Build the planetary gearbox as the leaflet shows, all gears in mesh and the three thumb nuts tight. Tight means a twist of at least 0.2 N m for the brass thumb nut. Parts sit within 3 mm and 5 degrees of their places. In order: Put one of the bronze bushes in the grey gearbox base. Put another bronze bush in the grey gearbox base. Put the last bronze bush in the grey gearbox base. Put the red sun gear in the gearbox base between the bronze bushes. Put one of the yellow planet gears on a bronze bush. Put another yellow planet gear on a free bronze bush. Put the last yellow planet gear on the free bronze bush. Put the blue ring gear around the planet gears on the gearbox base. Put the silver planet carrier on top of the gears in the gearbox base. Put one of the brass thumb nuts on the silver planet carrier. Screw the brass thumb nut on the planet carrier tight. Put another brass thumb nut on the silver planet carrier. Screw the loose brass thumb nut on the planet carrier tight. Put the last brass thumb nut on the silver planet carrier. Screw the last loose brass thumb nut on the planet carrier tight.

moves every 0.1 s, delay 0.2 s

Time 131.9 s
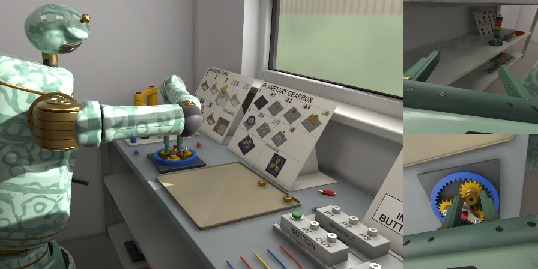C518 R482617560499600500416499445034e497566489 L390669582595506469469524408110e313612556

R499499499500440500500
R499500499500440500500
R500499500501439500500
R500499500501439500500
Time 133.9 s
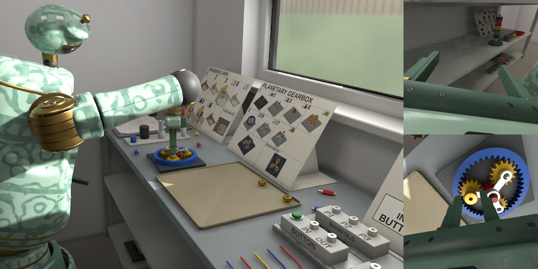C518 R482617560499600500477500597034e495547490 L390669582595506469469524408110e313612556

hold
R500500500
R500500500500500500467
hold
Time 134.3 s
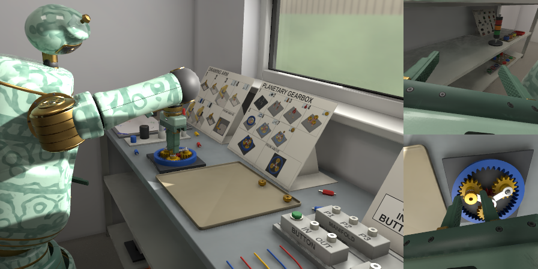C518 R482617560499600500447500585034e495546490 L390669582595506469469524408110e313612556

hold
hold
R500499500500504500500
R500499500500523500500
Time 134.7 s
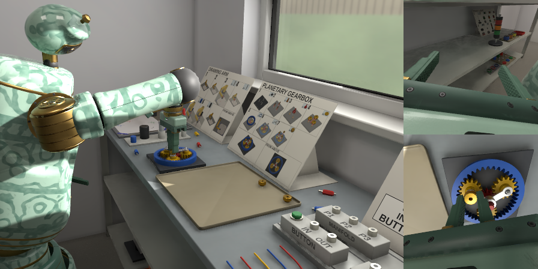C518 R482617560499600500447500585023e495546490 L390669582595506469469524408110e313612556

R500499500500543500500
R500499500500553500500
R500499500500556500500
R500499500500556500500e502508499
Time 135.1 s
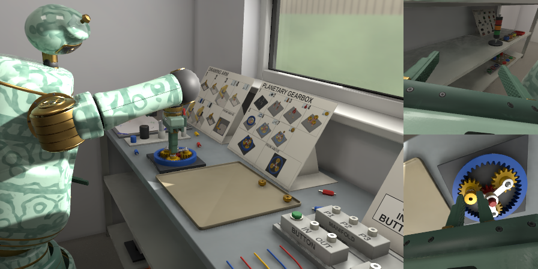C518 R482617560499600500475500597023e495546490 L390669582595506469469524408110e313612556

R500499500500556500500
R500499500500556500500
R500499500500555500500
R500499500500555500500
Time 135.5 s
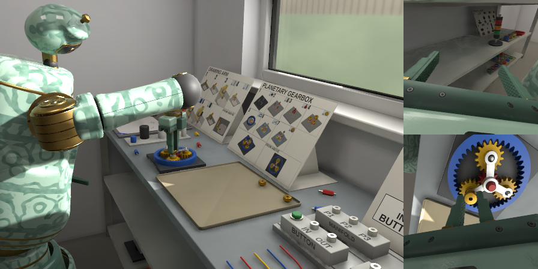C518 R482617560499600500553501585023e496549489 L390669582595506469469524408110e313612556

R500499500500556500500
R500499500500556500500
R500499500500556500500
R500499500500556500500
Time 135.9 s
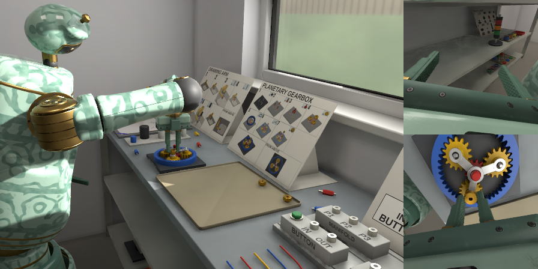C518 R482617560499600500595501531023e496552489 L390669582595506469469524408110e313612556

R500499500500556500500e501512500
R500499500500556500500
R500499500500556500500
R500499500500556500500
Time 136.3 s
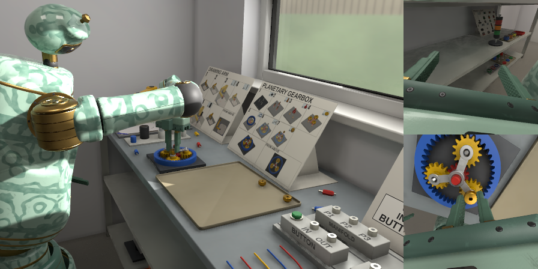C518 R482617560499600500583500444023e497555489 L390669582595506469469524408110e313612556

R500499500500555500500
R500499499500551500500
R500499499500542500500
R500499499500525500500
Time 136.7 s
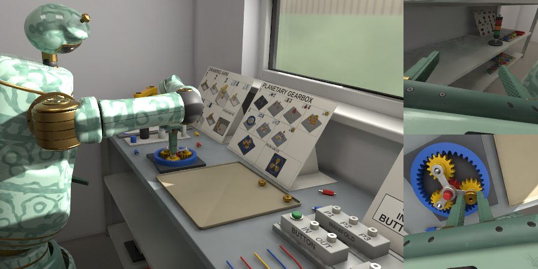C518 R482617560499600500518500402023e497559489 L390669582595506469469524408110e313612556

R500499499500510500500
hold
hold
R500499500500520500500
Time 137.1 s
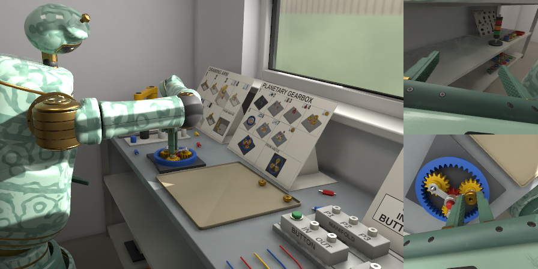C518 R482617560499600500478500402023e497561489 L390669582595506469469524408110e313612556

R500499500500541500500
R500499500500551500500
R499500500500551500500
R499500500500551500500
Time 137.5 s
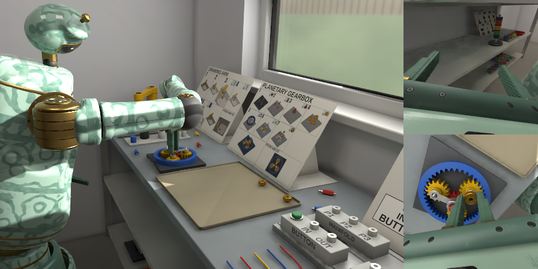C518 R482617560499600500452500412024e497563489 L390669582595506469469524408110e313612556

R500500500500548500500
R500500500500531500500
hold
R500500500500502500500
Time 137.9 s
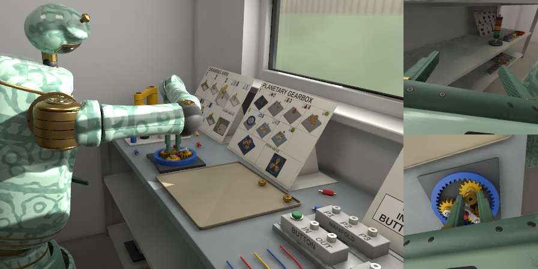C518 R482617560499600500406499465023e497567489 L390669582595506469469524408110e313612556

hold
R500500500500501500515
R500499500500500500511
R500498500500500500500
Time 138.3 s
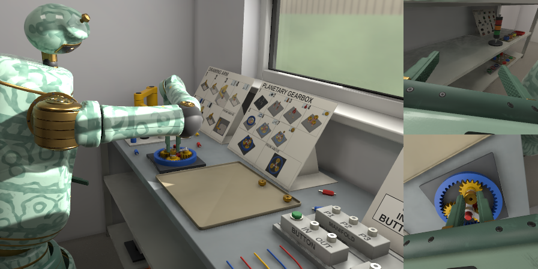C518 R482617560499600500403499475023e497568489 L390669582595506469469524408110e313612556

hold
hold
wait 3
R500489499e500497501
R503479498500499500507
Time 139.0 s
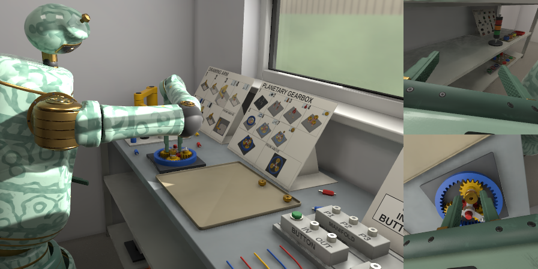C518 R482616560499600500403499476034e497568489 L390669582595506469469524408110e313612556

R511475494500491500500
R521478488500482500500
R531487483500467500500
R537496479500454500500
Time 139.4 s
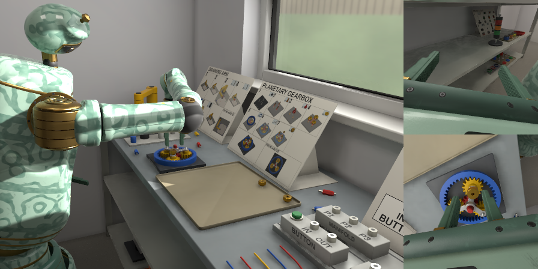C518 R483611559499600500403499474041e498564488 L390669582595506469469524408110e313612556

R543501476500448500500
R546502474500446500500
R548502472500445500500
R549502472500445500500
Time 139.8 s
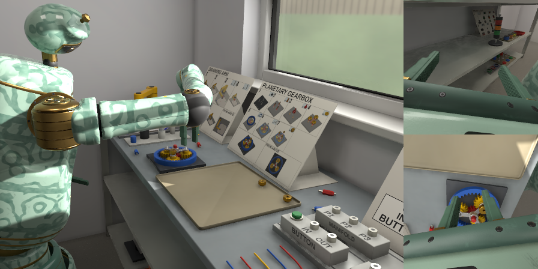C518 R499607551499600500437499423041e502557478 L390669582595506469469524408110e313612556

R548502473500446500500
R548502473500446499500
R548502473500446499500
R548502473500446500500
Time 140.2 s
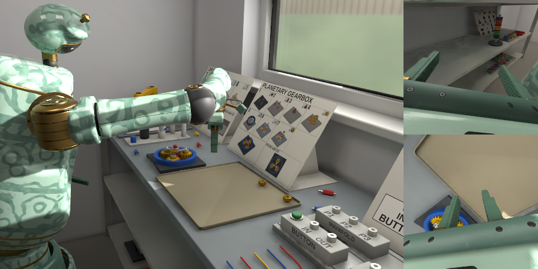C518 R520608540498600499510500400041e505553469 L390669582595506469469524408110e313612556

R548502473500446500500
R547502474500447500500
R540503477500451500500
R530505483500459500500
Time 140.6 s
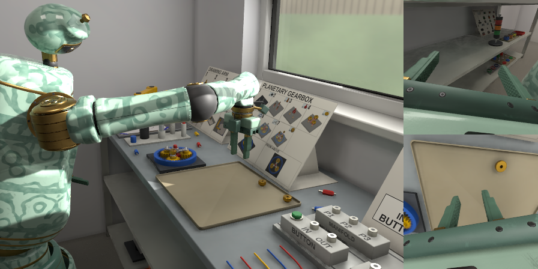C518 R540609529498600499577501436041e505551466 L390669582595506469469524408110e313612556

R519511489500476499500
R510515494500491499500
R504512497
hold
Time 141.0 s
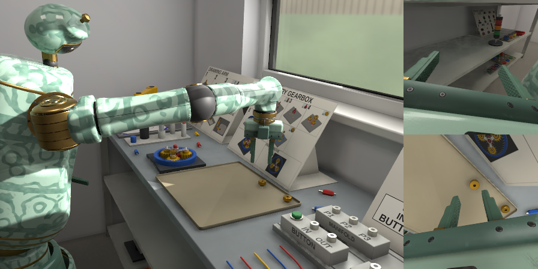C518 R554612522499600499599501486041e505553470 L390669582595506469469524408110e313612556

hold
hold
R500508500
R500516500
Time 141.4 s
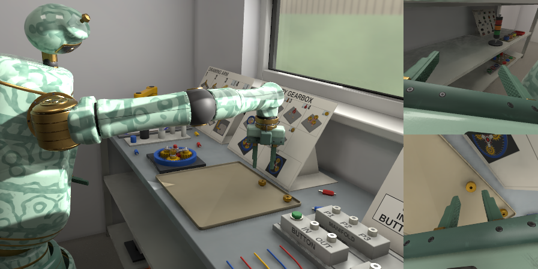C518 R555615521499600499599501488041e505555470 L390669582595506469469524408110e313612556

R500523500
R500523500
R499520500
R499514500
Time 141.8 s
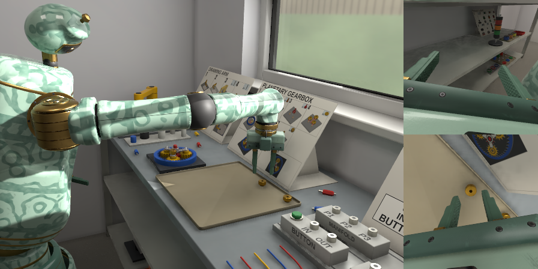C518 R555621521499600499599501488041e505558470 L390669582595506469469524408110e313612556

R500507500
hold
R500500500
hold
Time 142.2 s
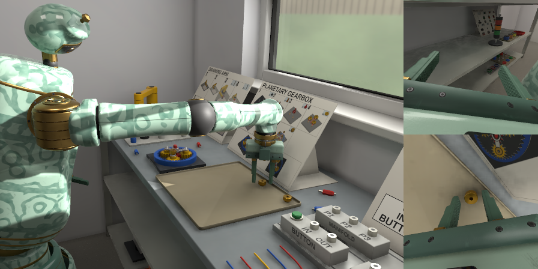C518 R555627521499600499599501488041e505562471 L390669582595506469469524408110e313612556

R499500499500500500460
hold
R500499500
hold
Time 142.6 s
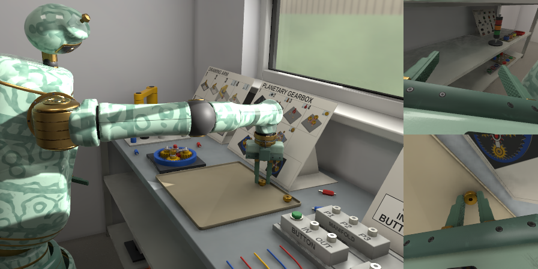C518 R555628521499600499599501488023e505562471 L390669582595506469469524408110e313612556

R500498500
R500492499
R500483500
R499470500
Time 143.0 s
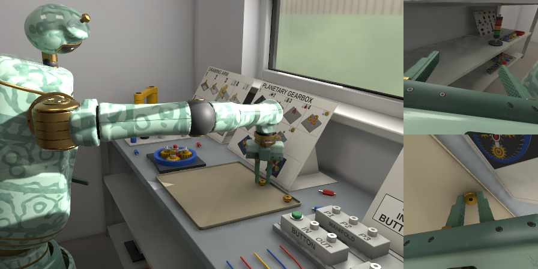C518 R555627521499600499599501488023e505562471 L390669582595506469469524408110e313612556

R498461501
R492460506
R485467512
R483480514
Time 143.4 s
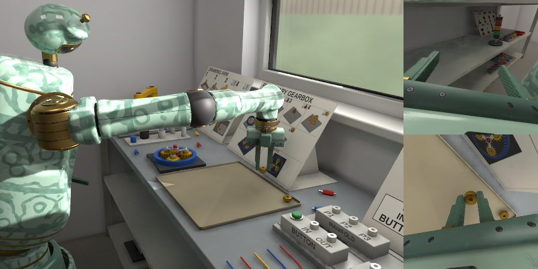C518 R555615522499600499599500488023e505555470 L390669582595506469469524408110e313612556

R486492511
R492499507
hold
R499499500501500500500
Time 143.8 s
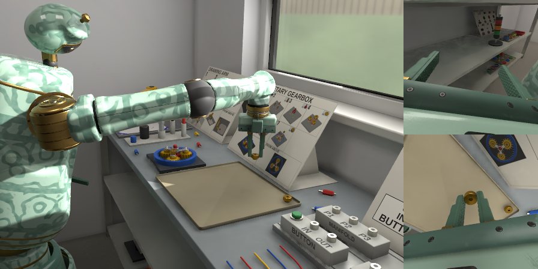C518 R549608527499600499599501488023e504550470 L390669582595506469469524408110e313612556

hold
hold
R492500507500492500500
R483500514500481500500
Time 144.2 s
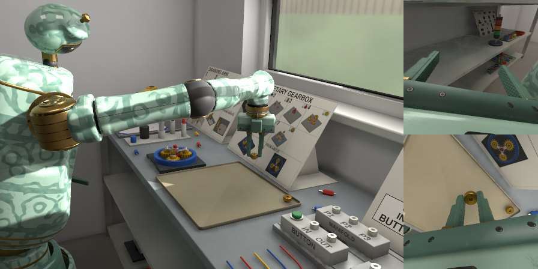C518 R548608527499600499599501488023e504550470 L390669582595506469469524408110e313612556

R472499524500468500500
R464499531500459500500
R459499536500454500500
R458499537500452501500e493500519
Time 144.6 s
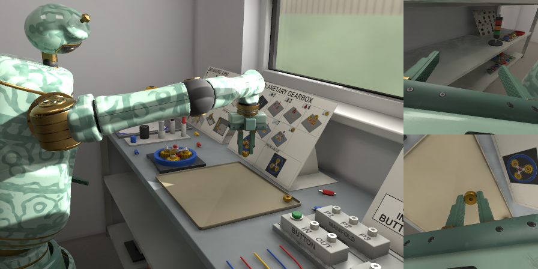C518 R540608534499600499598501521023e504549471 L390669582595506469469524408110e313612556

R457499537501451501500
R457500536501451501500
R457498537501451500500
R457499537500451500500
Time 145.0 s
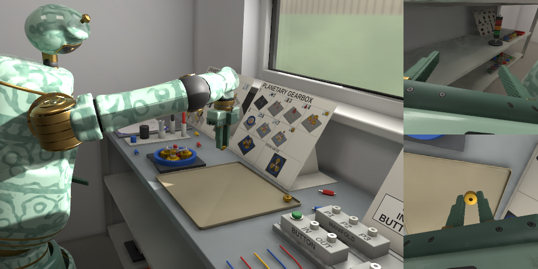C518 R524608547499600499568501573023e501548479 L390669582595506469469524408110e313612556

R457499537500451500500
R458500535500452500500
R463500531501456501500
R470502526501461501500
